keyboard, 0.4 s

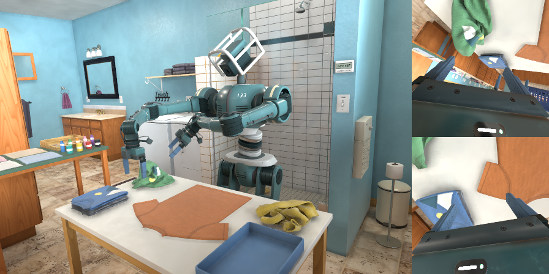R -338 393 1191, 0 100 -1, 78 -1 -62, 110. L -195 346 1391, -73 69 1, 15 17 -97, 110. Base. Camera 1382, -1 20 98, 100 5 0

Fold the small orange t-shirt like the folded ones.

L> d50 f35 s24 i9 q19 l20
